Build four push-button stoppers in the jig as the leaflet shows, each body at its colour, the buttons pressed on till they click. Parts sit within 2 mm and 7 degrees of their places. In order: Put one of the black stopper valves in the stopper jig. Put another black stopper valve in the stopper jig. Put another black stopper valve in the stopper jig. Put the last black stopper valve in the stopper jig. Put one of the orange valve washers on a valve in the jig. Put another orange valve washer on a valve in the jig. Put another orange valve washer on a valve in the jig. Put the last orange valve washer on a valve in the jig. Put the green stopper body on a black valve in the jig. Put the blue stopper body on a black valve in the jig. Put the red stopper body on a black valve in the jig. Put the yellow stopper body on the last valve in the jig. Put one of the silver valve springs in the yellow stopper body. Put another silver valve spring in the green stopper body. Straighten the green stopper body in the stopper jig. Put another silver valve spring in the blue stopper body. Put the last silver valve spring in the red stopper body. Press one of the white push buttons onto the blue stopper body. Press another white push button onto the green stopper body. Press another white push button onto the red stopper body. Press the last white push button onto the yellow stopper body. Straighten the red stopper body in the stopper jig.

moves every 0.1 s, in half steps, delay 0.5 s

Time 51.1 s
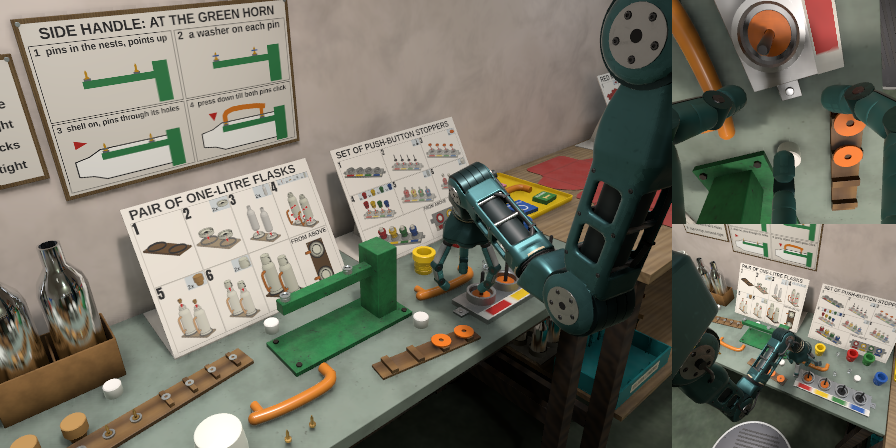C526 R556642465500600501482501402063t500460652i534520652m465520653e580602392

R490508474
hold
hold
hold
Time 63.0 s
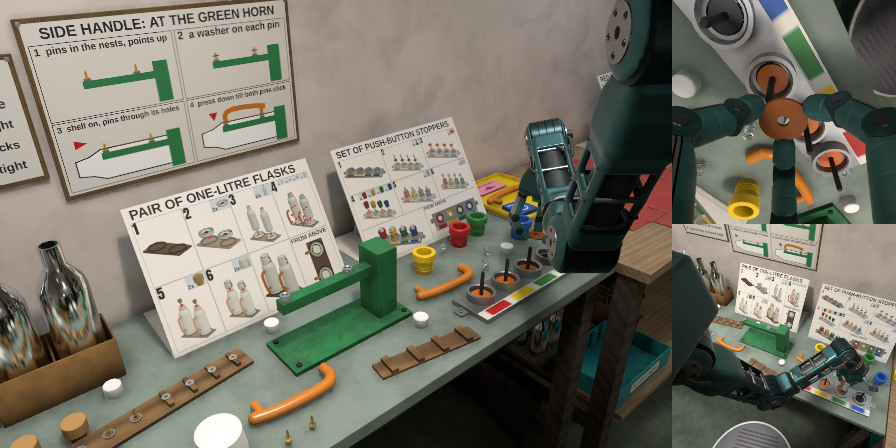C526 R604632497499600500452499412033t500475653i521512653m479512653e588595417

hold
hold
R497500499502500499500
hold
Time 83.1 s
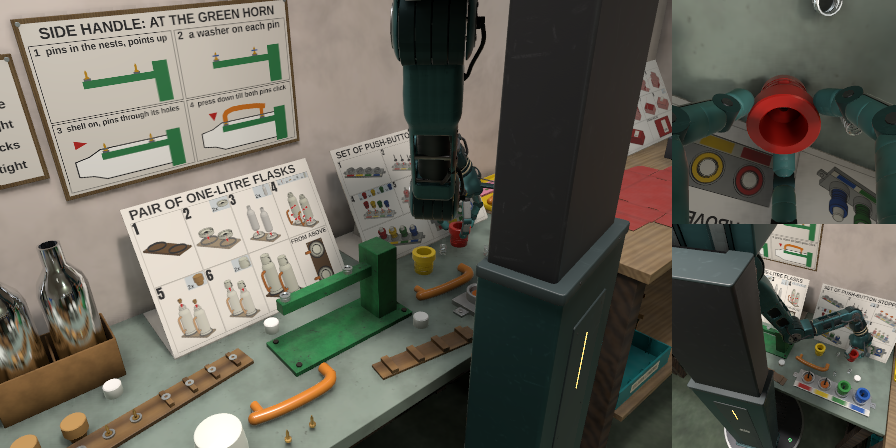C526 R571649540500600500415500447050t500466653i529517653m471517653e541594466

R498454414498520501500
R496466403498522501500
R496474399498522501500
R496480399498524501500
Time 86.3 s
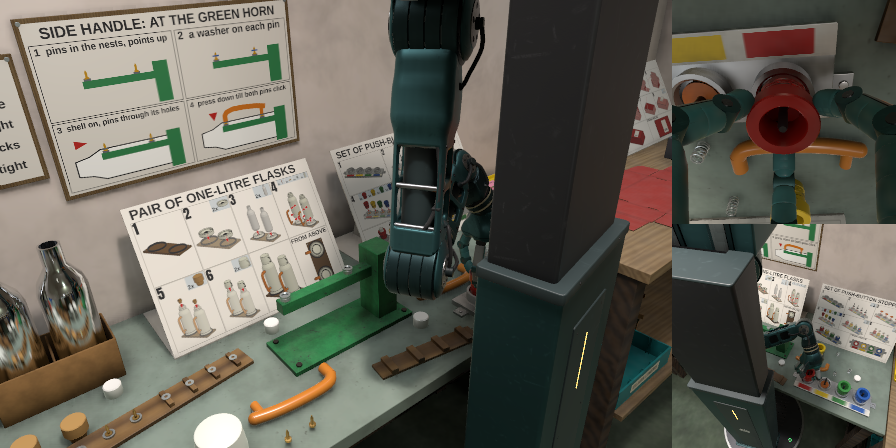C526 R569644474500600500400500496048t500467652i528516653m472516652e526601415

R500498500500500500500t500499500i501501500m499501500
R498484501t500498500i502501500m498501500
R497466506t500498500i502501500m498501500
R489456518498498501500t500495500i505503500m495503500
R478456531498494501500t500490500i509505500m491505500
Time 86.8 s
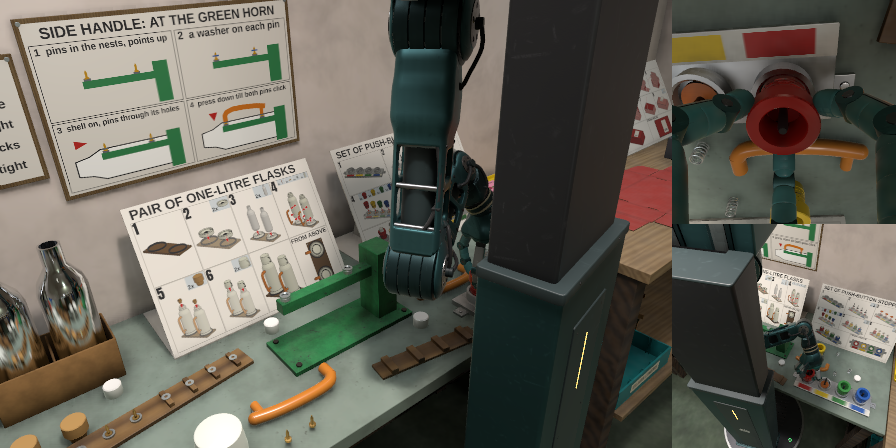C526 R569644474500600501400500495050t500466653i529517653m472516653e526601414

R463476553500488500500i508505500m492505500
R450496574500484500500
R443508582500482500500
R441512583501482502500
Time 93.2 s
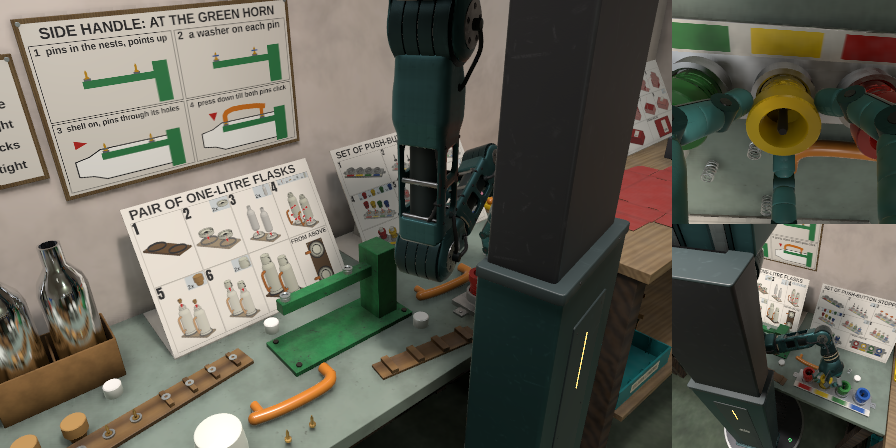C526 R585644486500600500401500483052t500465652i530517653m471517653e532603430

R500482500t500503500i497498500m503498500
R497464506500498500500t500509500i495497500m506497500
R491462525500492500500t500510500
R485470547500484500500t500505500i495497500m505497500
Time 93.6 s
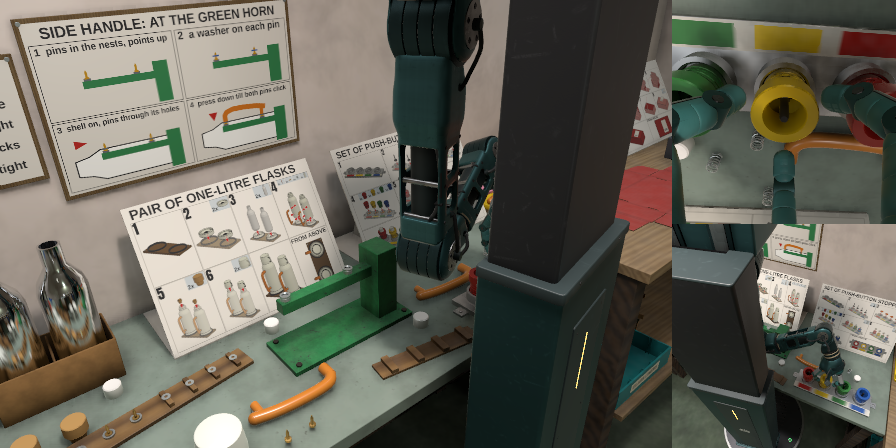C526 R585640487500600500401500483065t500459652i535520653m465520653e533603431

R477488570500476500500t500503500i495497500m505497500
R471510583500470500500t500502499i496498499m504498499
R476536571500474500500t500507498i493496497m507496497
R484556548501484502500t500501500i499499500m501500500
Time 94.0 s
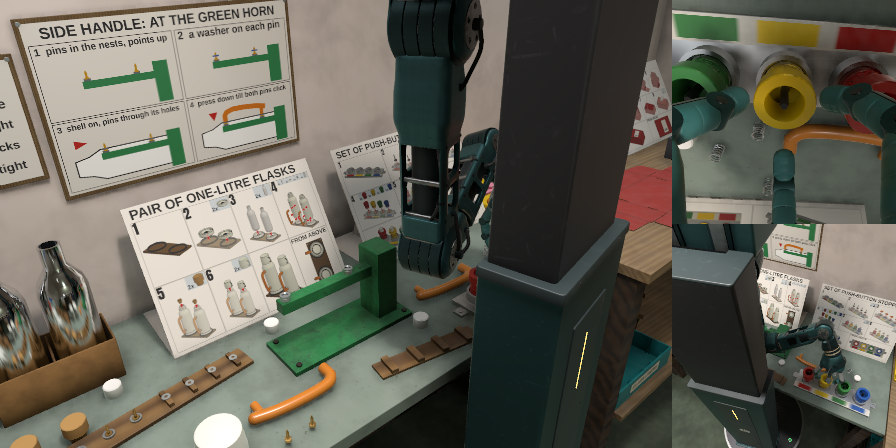C526 R584634489500600500402500480054t500467652i531518653m469518653e535603434

R490558524501492502500t500499501
R498548508t500497501
R500528500
hold
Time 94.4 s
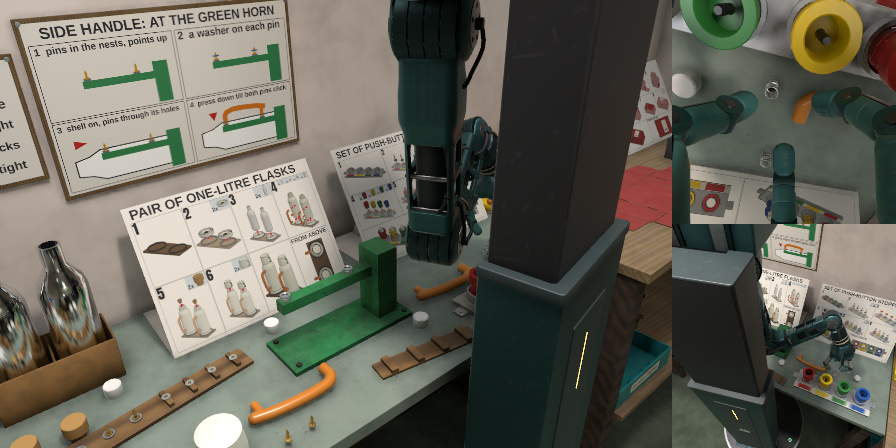C526 R579635503501600500407501463045t500470652i527516652m473515652e537602440

hold
hold
R500520500t500505500i495497500m505497500
R502540499t500511500i490494500m510494500
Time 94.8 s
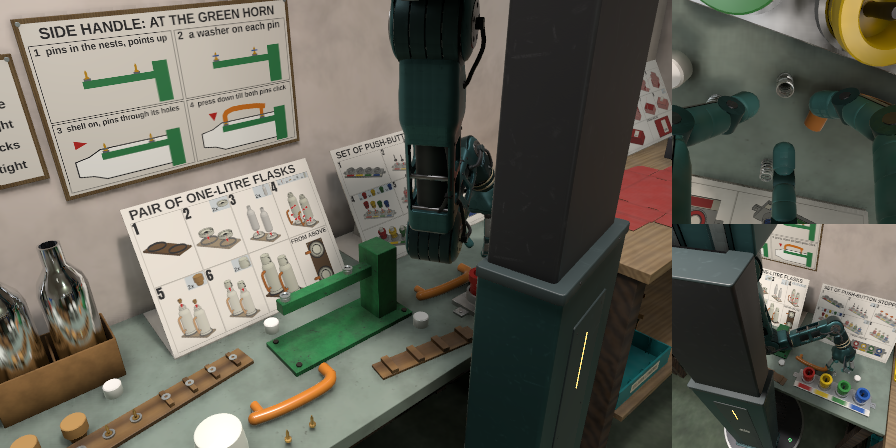C526 R578646508500600499409500458044t500470652i526515652m474515653e537602441

R502540499t500511500i489494500m511494500
R500528500t500501500i497498499m503498499
R500514500t500502500i497498499m503498499
R500504500t500504500i497498500m503498500
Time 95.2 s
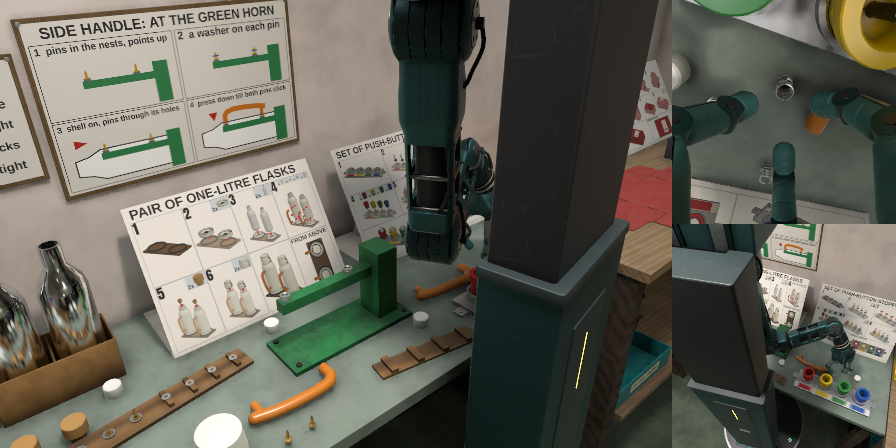C526 R578648508500600500409500459042t500471652i525515653m475515653e537602441

Rt500503499i497499499m503498499
hold
Rt500501499i497499499m502499499
Rt500502500i498499500
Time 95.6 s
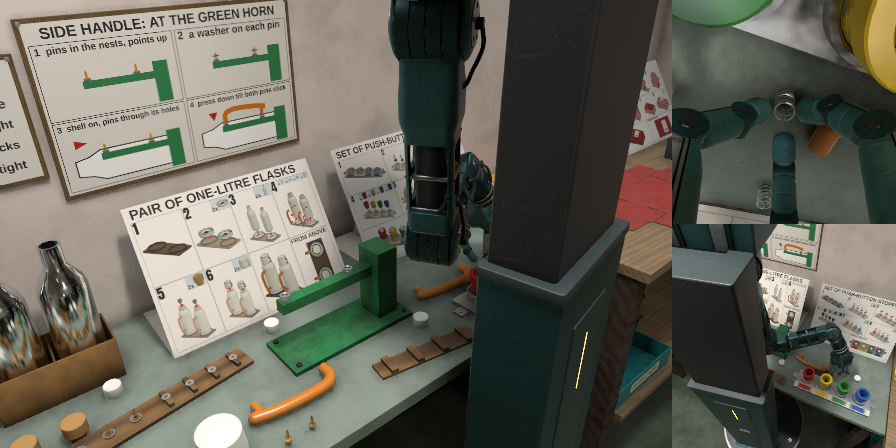C526 R578655508500600500409500459024t500478652i517510652m483510652e537602440

hold
R500498500
R500486500
R501468497
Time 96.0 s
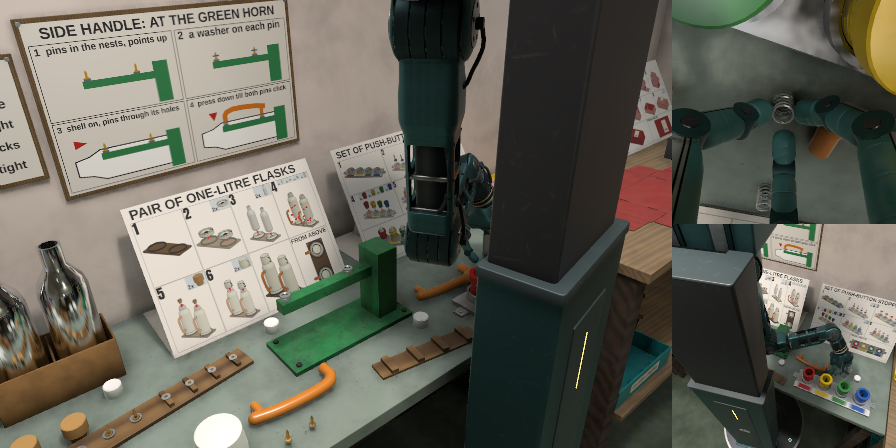C526 R578655508500600500409500459018t500481652i515509652m486508651e536602440

R503446489
R504430479
R510426465
R514428451
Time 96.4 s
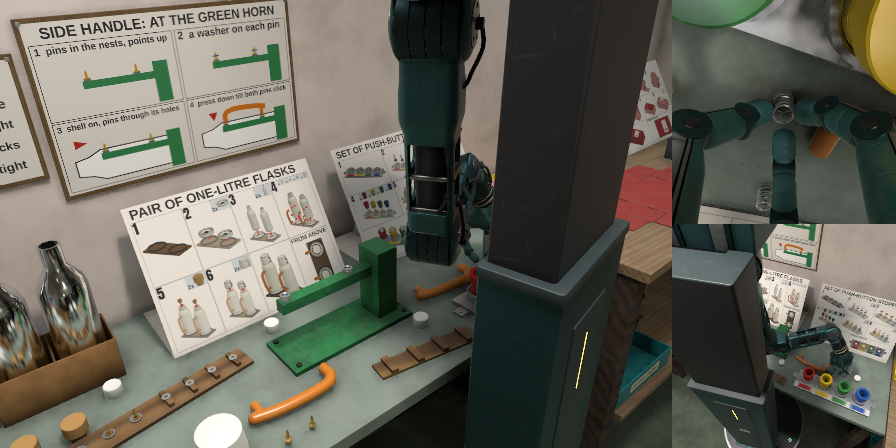C526 R578654508500600500409500459017t500482652i515509652m487507651e536602440

R517446440
R517468436
R513488447
R511504462
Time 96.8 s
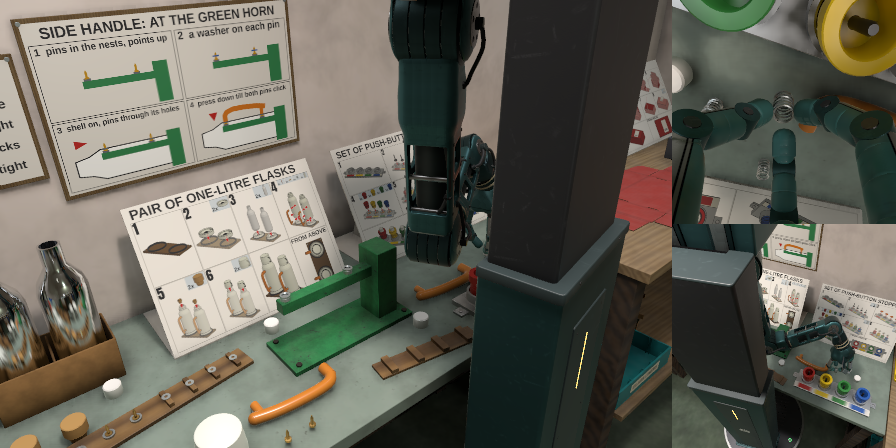C526 R579639503500600500409500459017t500482652i515509652m487507651e536602439

R505506481
R502502495
hold
hold
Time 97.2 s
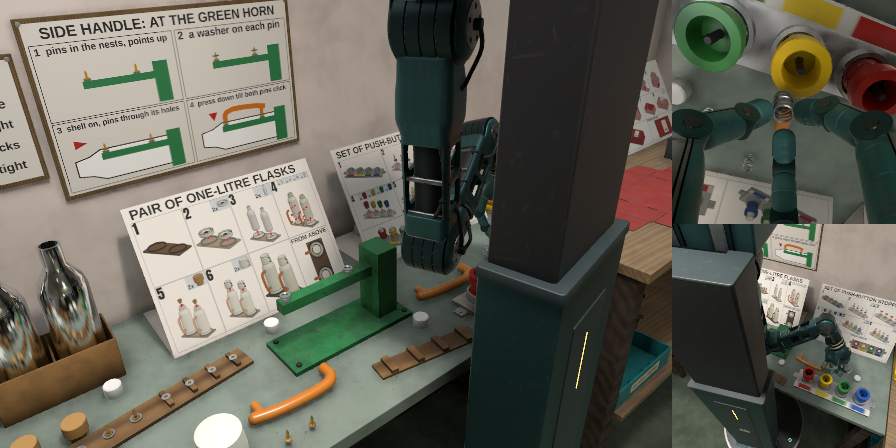C526 R583631491500600500409500459017t500482652i515509652m487507651e534603433

R499508498
R498516497
R498520497
R499520498
R500524500
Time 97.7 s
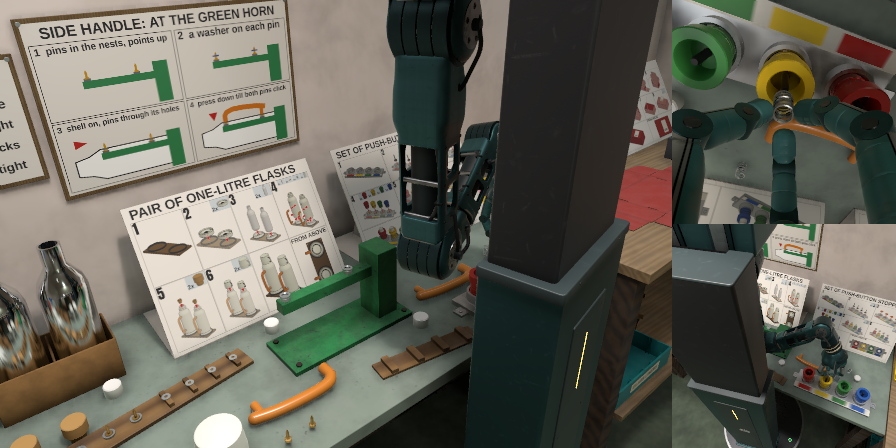C526 R583632488500600500409500458017t500482652i515509652m487507651e533603432

R501526502
R501518502
hold
hold
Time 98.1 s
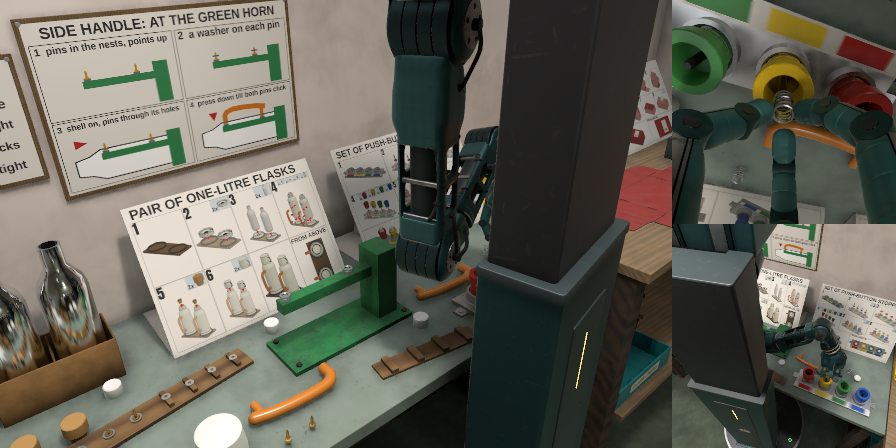C526 R583635487500600500409500458017t500482652i515509652m487507651e532603430

hold
Rt500501500i499499500
Rt500501500i499500500
Rt500499500i501500500m499501500
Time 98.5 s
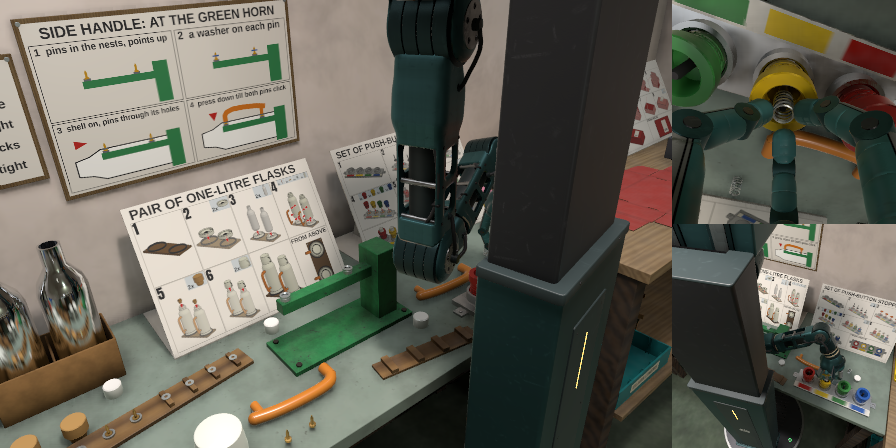C526 R583640488500600500409500459017t500482652i515509652m487507651e532603429

Rt500498500i502501500m498501500
Rt500497500i502501500m497502500
Rt500496500i503502500m497502500
Rt500494500i506503500m495503501
Rt500494500i507504500m495503501
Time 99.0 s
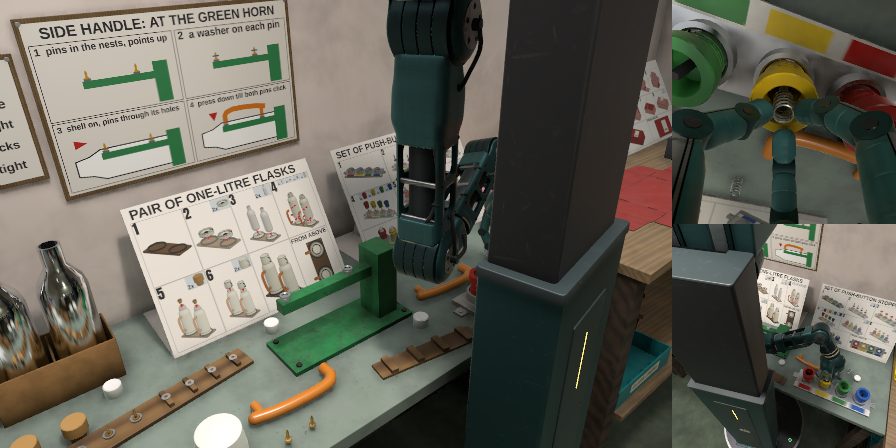C526 R583640488500600500409500459017t500482652i515509653m487508651e531603429

Rt500497500
Ri504502500
Rt500501500
Ri499499500m501499500
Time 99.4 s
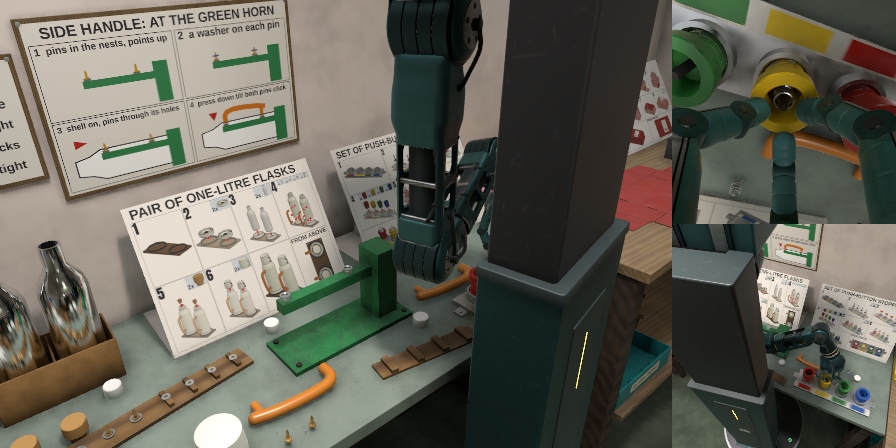C526 R583640488500600500409500459025t500478652i518510652m483510651e531603429

hold
Ri497499500
Ri499499500m498501500
R500492500t500494500i505503500m493504500
R500476500t500489500i511506500m488507500
R489470504500498500500i509505500
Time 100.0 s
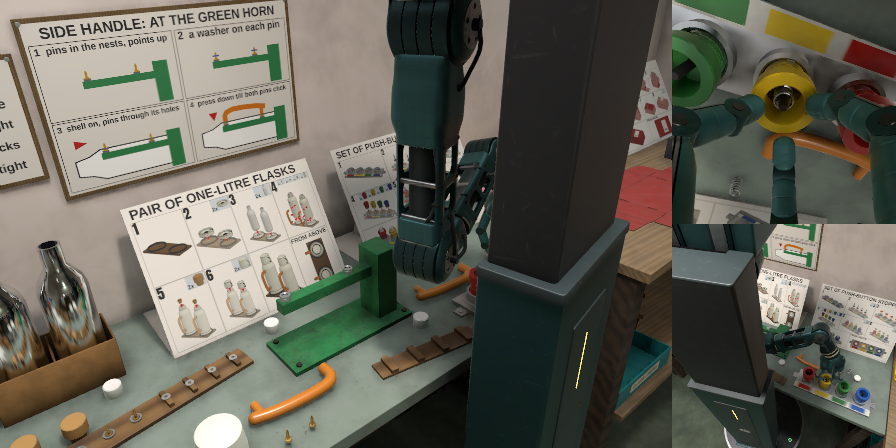C526 R583640488500600500409500459032t500475652i522513652m481511652e531603429

R470476508500494500500
R444480515500488500500
R418478521500482500500
R401478524500480500500
R394478523501478502500
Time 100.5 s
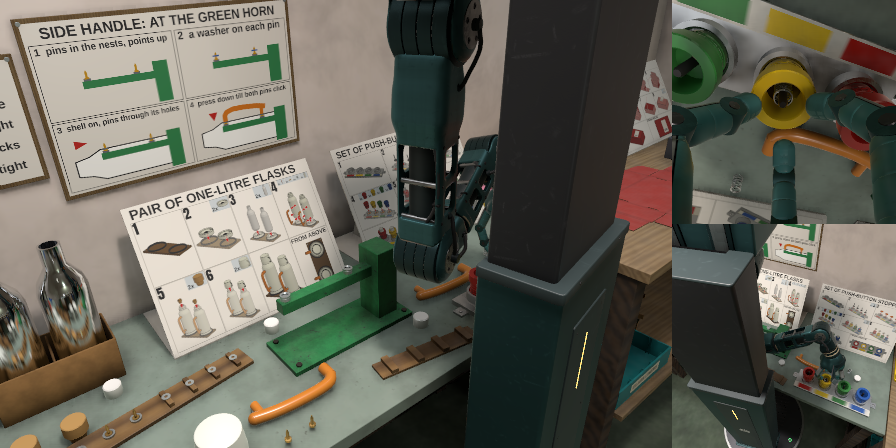C526 R583636488500600500409500458047t500468652i528516652m473516652e532603430

R393478521501476502500
R391478518499476503500
R390476512499476503500
R389476507499476503500
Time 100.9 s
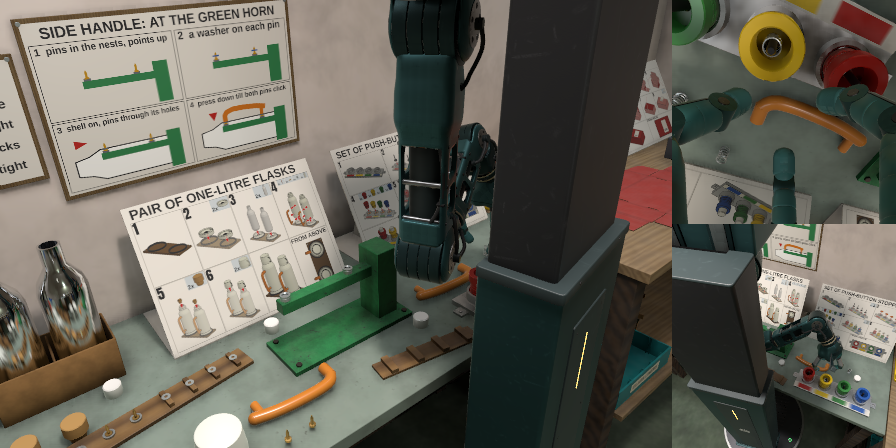C526 R569631491501600500414501449055t500465652i531518652m469518652e531603427

R390478505499474503500
R391478497499472503500
R389478491499472503500
R390482484498470501500
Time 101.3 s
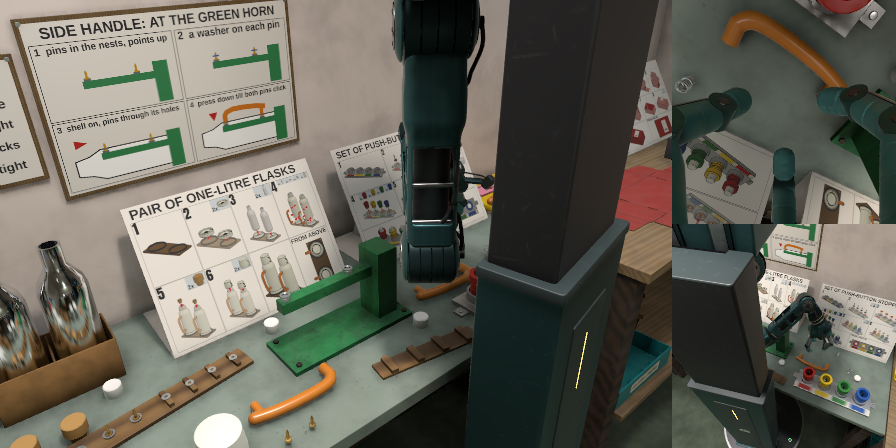C526 R548627495501600500423501436055t500465652i531518652m469518652e533603427

R390488477498470501500
R392498471499468503500
R393504461499468503500
R397506452499468503500
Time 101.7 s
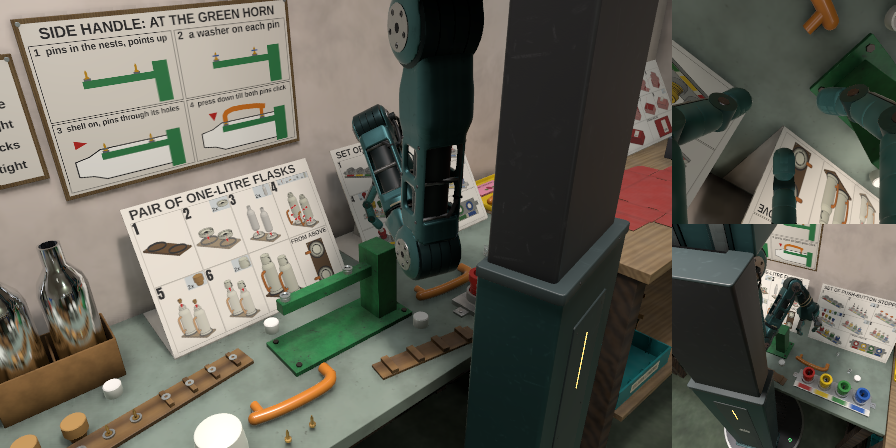C526 R524622496501600500437501422055t500465652i531518652m469518652e532603432

R404506444499468503500
R409506436498468501500
R414506429498468501500
R421508421499466503500
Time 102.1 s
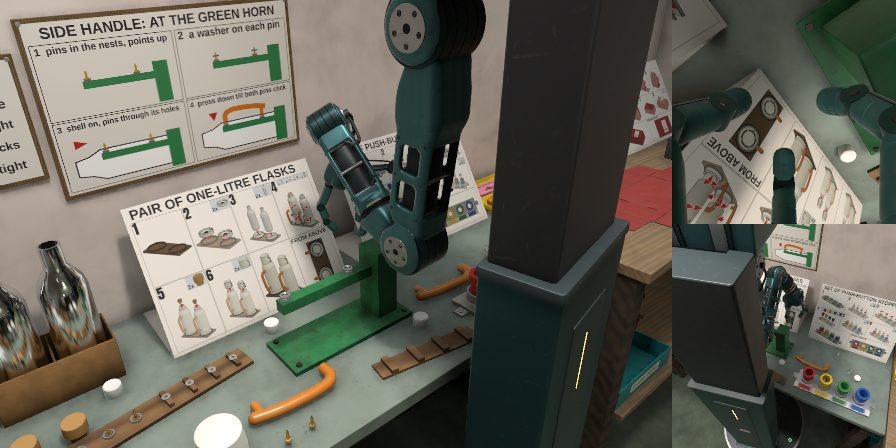C526 R497620490501600501459501409055t500465652i531518652m469518652e526602437

R427508415497468504500
R433506409497470502500
R438508406498470501500
R445510402498470501500
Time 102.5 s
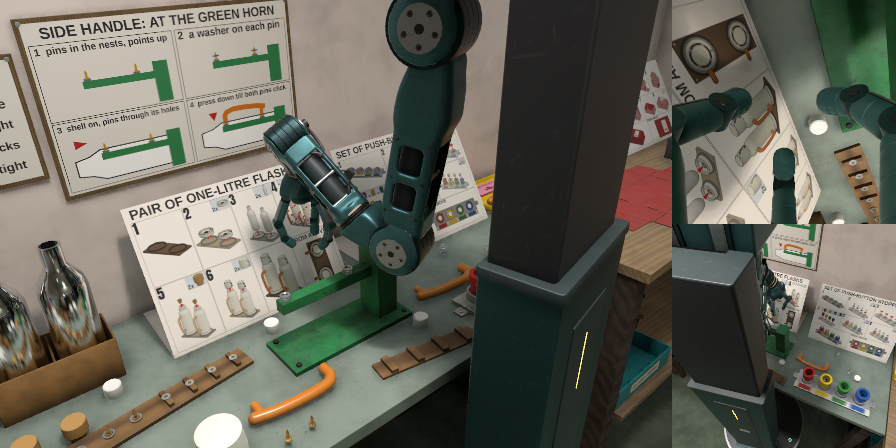C526 R476621476501600501483501402055t500465652i531518652m469518652e520602436

R451518401498472501500
R456530401498474501500
R463542402498476501500
R468546403498478501500
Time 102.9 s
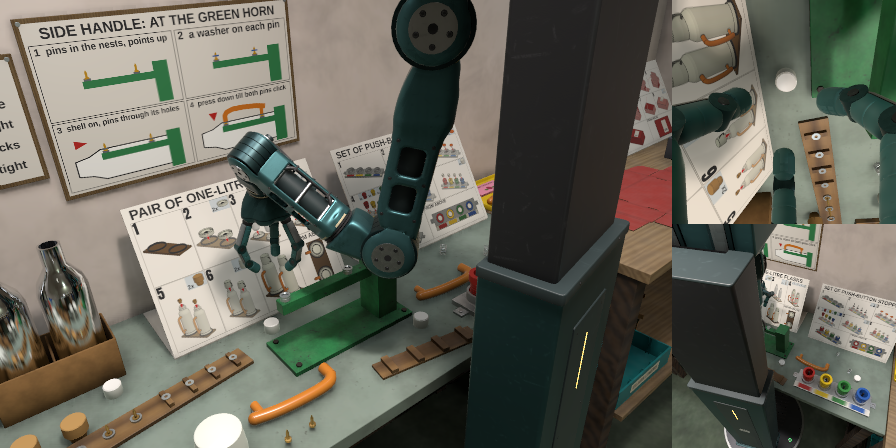C526 R461622457500600501506501400055t500465652i531518652m469518652e516601432

R471548404498478501500
R475548402498478501500
R478550400497478499500
R479548402497480499500
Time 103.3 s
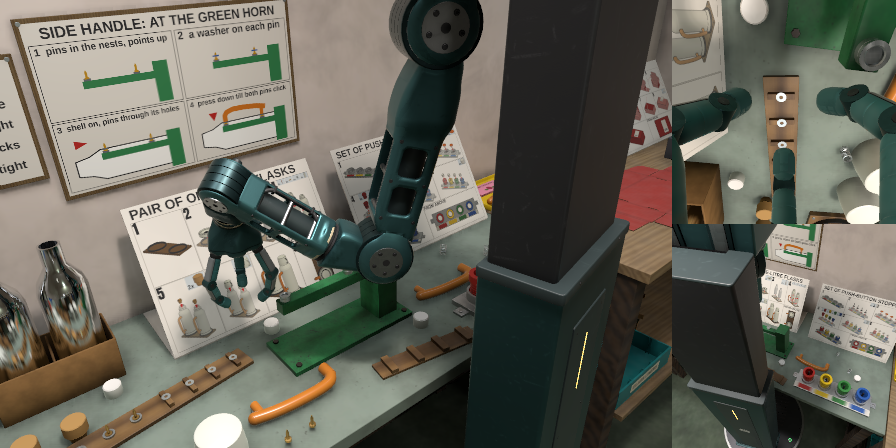C526 R452626438500600501525501403055t500465652i531518652m469518652e513600428

R484542415498484501500
R489532435497488502500
R495518462498492501500
R498506485498496501500
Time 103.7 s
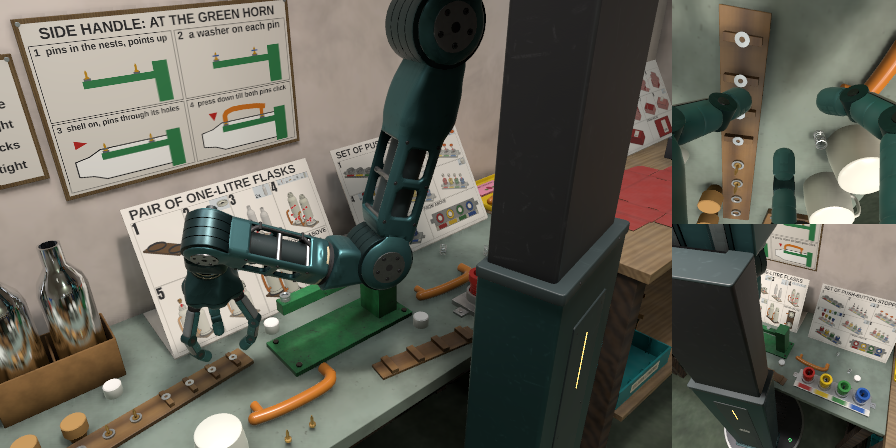C526 R445638414500600501543501410055t500465652i531518652m469518652e510599421

R499502498
hold
hold
hold
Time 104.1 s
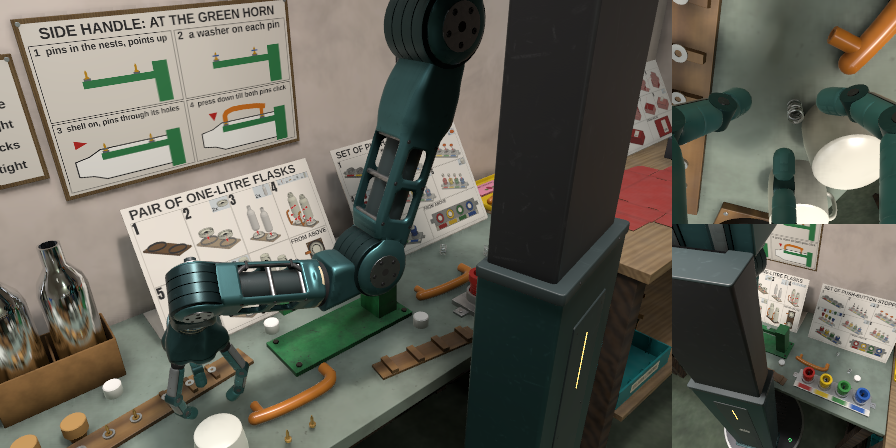C526 R442646397500600501552500415055t500465652i531518652m469518652e507597415

R498502501t500502500i498499500m502499500
R497504502t500508500i493496500m507496500
R497504502t500511500i490494500m510494500
R498506501t500511500i490494500m510494500
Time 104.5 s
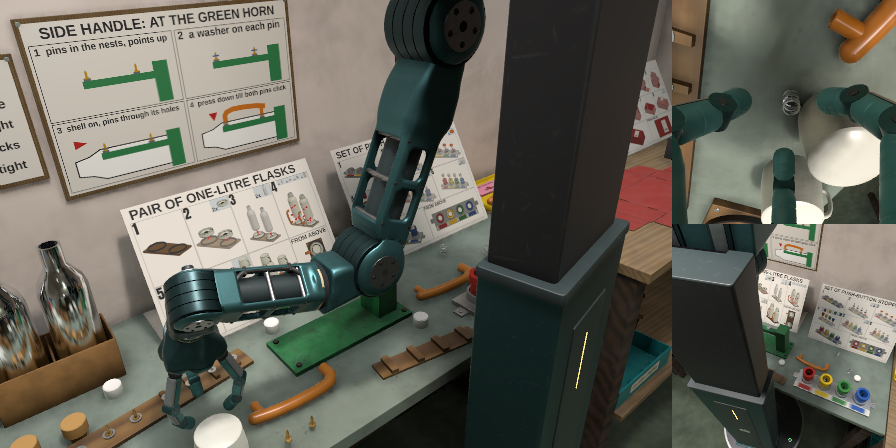C526 R442647396500600500553500415055t500465652i531518652m469518652e507597415

R500518500t500511500i490494500m510494500
R500530500t500501500i499499500m501499500
R500532500t500501499i498499499m502499499
R500526500t500504500i497498500m503498500
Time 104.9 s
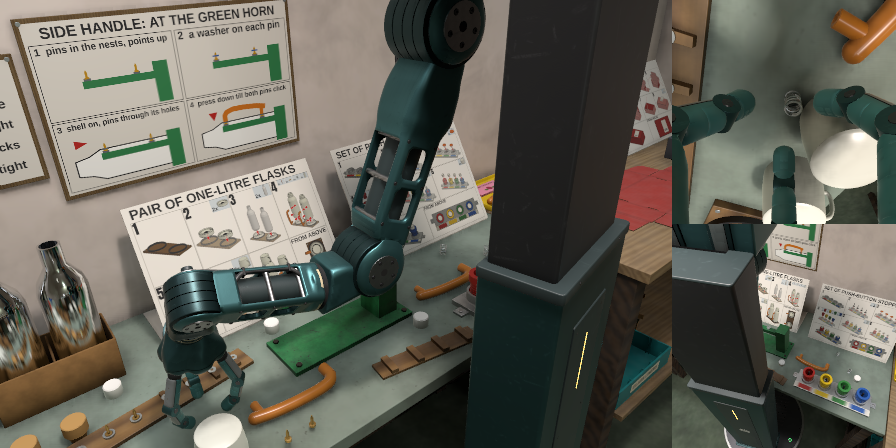C526 R441647397500600500553500415046t500469652i527516652m472516652e507597415

R501516502t500504500
Rt500504501
Rt500501500i498499499m502499499
Rt500501499i498499499m502499499
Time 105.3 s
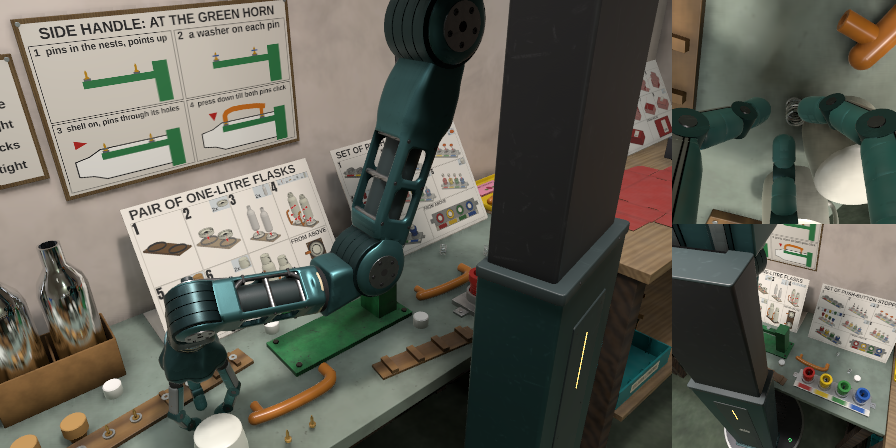C526 R441653397500600500553500415028t500478652i519511652m481511652e507597415

Rt500502499i498499499m502499499
Rt500501500
hold
R500498500
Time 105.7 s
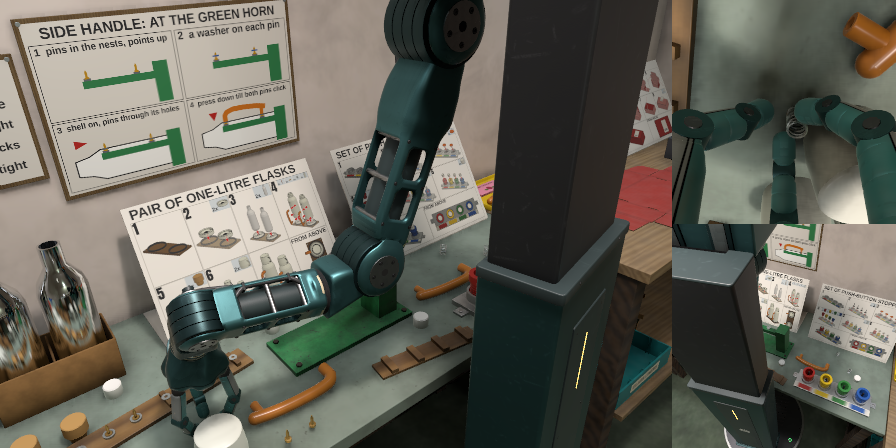C526 R441655397500600500553500415019t500483652i516509653m484509652e507597416

R500486500
R499470498
R499452498
R500440500
R501446502
R500462500
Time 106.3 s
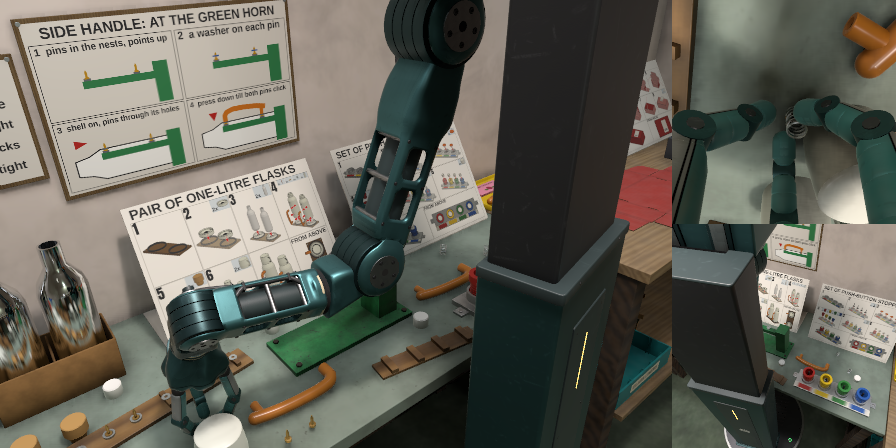C526 R441654397500600500553500415018t500484652i515509652m484509652e507597416

R500480500
hold
hold
hold
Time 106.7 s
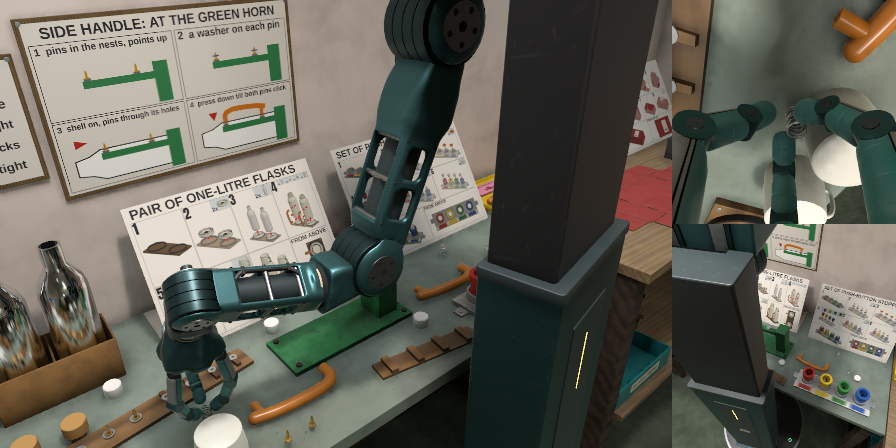C526 R441643397500600500553500415018t500484652i515509652m484509652e506597415

hold
R503490517500504500500
R508480539500508500500
R517474566500512500500
R522470588500516500500
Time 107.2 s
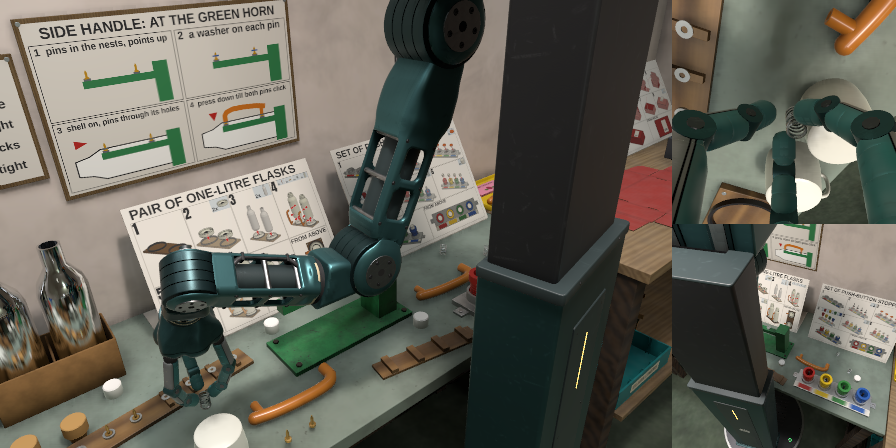C526 R441640397500600500553500415018t500484652i515509652m484509652e506597415

R527468597500518500500
R530466598502520499500
R532468597502520499500
R533468596502520499500
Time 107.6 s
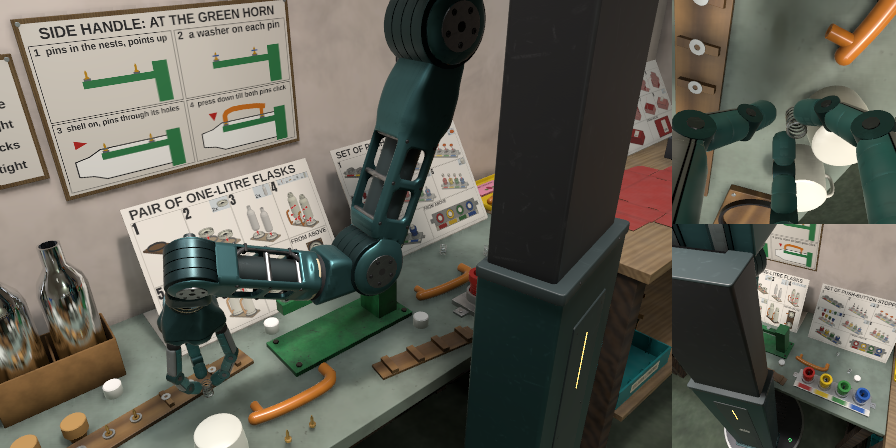C526 R442637402500600500550500413018t500484652i515509652m484509652e507597416

R538470596502522499500
R543476597502522499500
R545488596502522499500
R549498594502524499500
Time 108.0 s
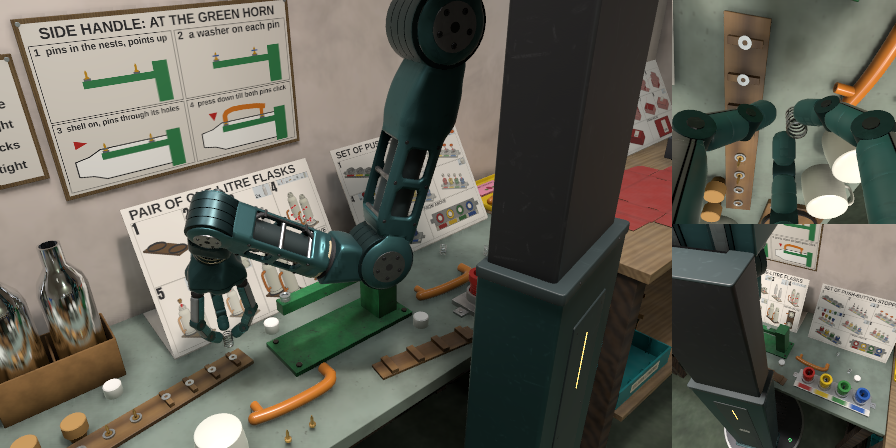C526 R449629426500600499535500406018t500484652i515509652m484509652e513600425

R555504593502524499500
R558506591502524499500
R563506588502526499500
R568506584502528499500
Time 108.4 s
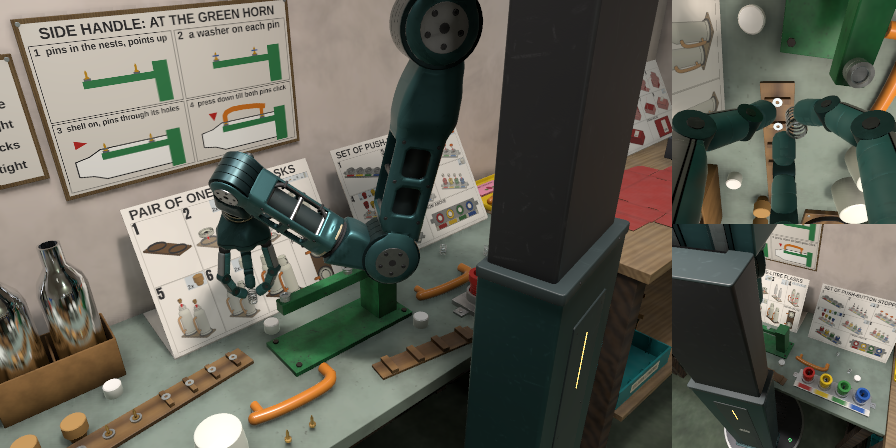C526 R459624448500600499519499402018t500484652i515509652m484509652e518601431

R573506581502528499500
R575506577502526499500
R580506572503526498500
R586506567503528498500
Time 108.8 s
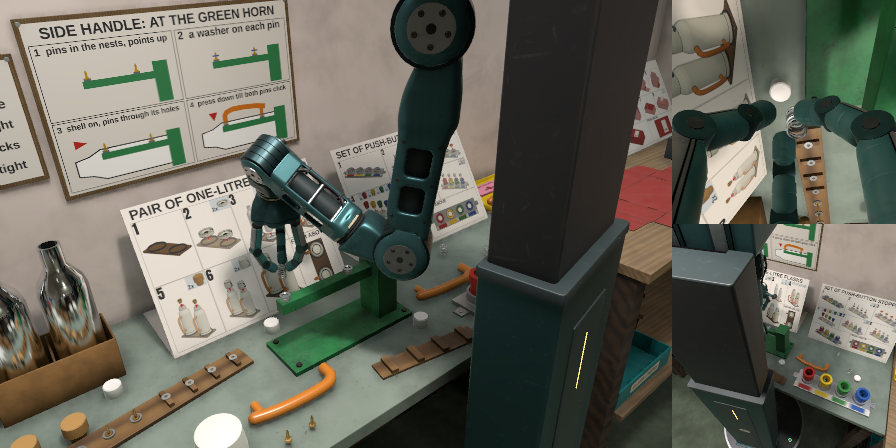C526 R472624468500600499500499400018t500484652i515509652m484509652e524602433

R589506560502528499500
R593508555502528499500
R596508549502528499500
R600506543502526499500
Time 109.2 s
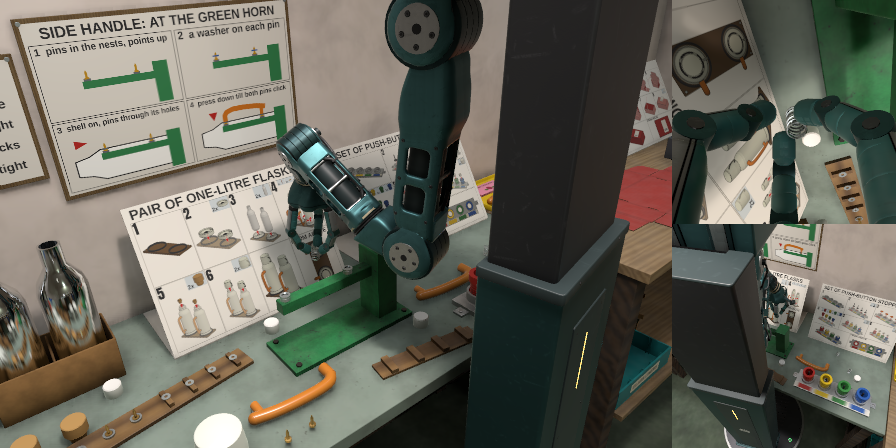C526 R488626485500600499479499402018t500484652i515509652m484509652e529603433

R601506537501526497500
R603506532501526497500
R604506526502526499500
R606506521502526499500
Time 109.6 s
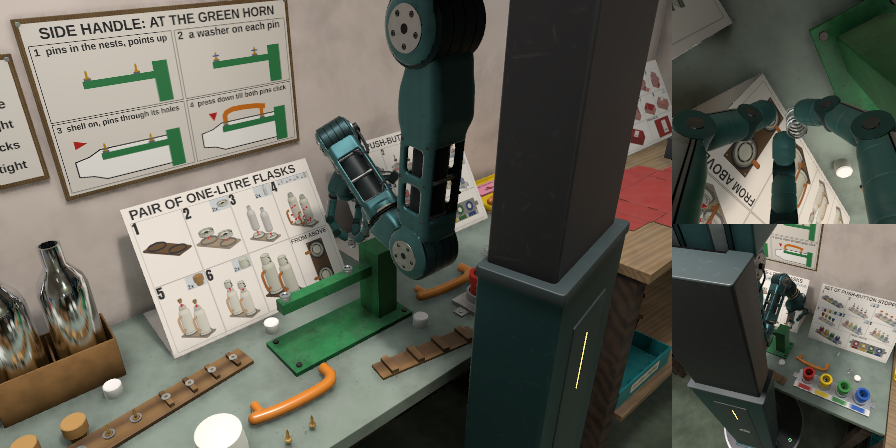C526 R509627497499600499459499409018t500484652i515509652m484509652e531603433

R609506514501526497500
R609506510501524497500
R608506504501524497500
R608506501501524497500
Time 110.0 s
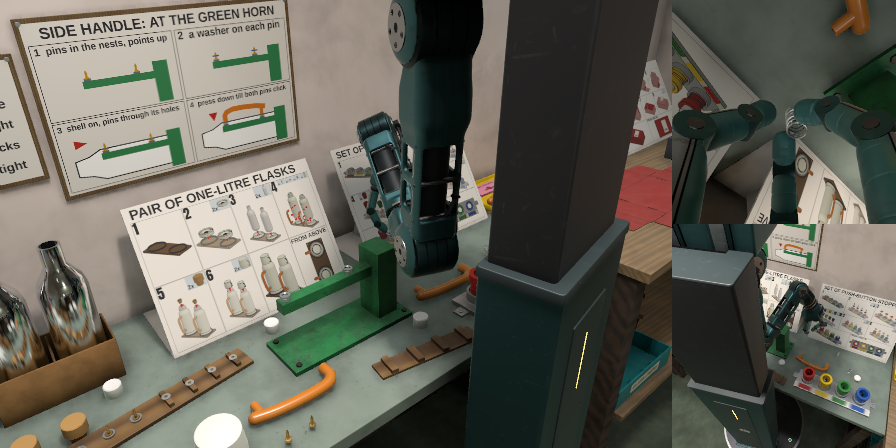C526 R532628504499600499442499419018t500484652i515509652m484509652e532603433

R608506496501522497500
R609506494501522497500
R609506489501522497500
R607506486499520498500
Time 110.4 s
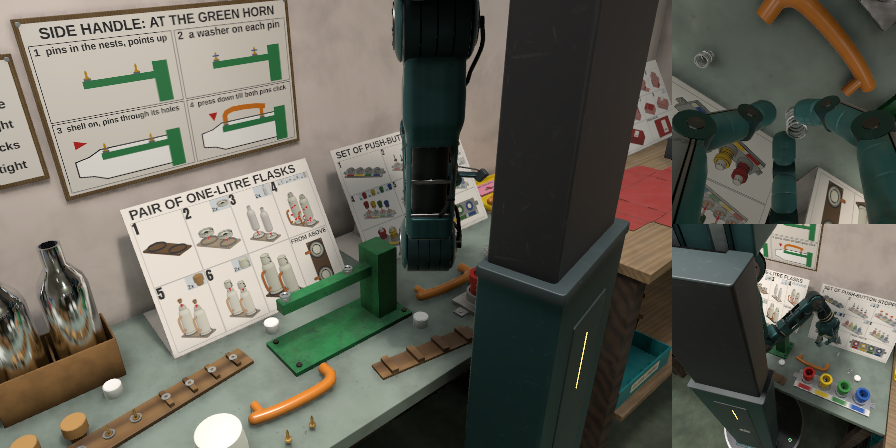C526 R555629505499600500427499431018t500484652i515509652m484509652e534602436

R604506485499520498500
R600506483501520497500
R579504485501514497500
R554502490500510500500
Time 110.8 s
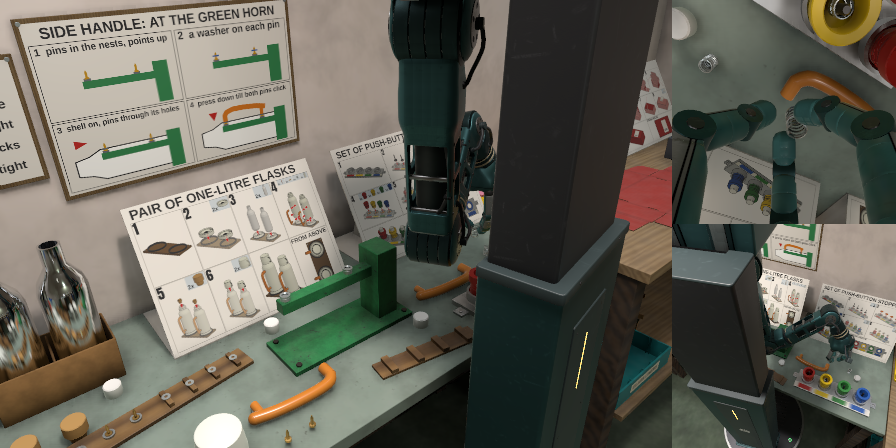C526 R579630504499600500417500445018t500484652i515509652m484509652e538602441

R528502496
hold
R500500500501500497500
hold
